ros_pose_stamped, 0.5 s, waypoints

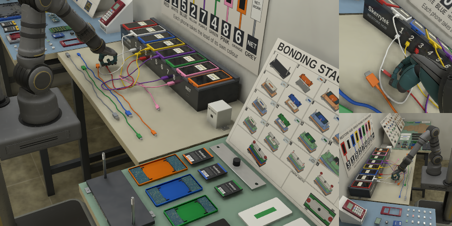R 400 216 11, -4 21 -98, 100 -4 -5, 0, tips 15 33 89, 16 45 91, 5 37 61. Base. Camera -144 -1317 802, 41 74 -54, 88 -47 2
pose: {position: {x: 0.4000, y: 0.2163, z: 0.0114}, orientation: {x: -0.719, y: -0.687, z: -0.058, w: 0.090}}
gripper: {position: 0.0000}
thumb: {thumb_x: 0.0148, thumb_y: 0.0330, thumb_z: 0.0894}
index: {index_x: 0.0160, index_y: 0.0449, index_z: 0.0906}
middle: {middle_x: 0.0052, middle_y: 0.0366, middle_z: 0.0614}
base: {forward: 0.0000, left: 0.0000, turn_left: 0.000}

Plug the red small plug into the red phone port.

pose: {position: {x: 0.3979, y: 0.2155, z: 0.0002}, orientation: {x: -0.719, y: -0.687, z: -0.058, w: 0.090}}
gripper: {position: 0.0004}
thumb: {thumb_x: 0.0149, thumb_y: 0.0316, thumb_z: 0.0905}
index: {index_x: 0.0159, index_y: 0.0470, index_z: 0.0916}
middle: {middle_x: 0.0047, middle_y: 0.0366, middle_z: 0.0620}
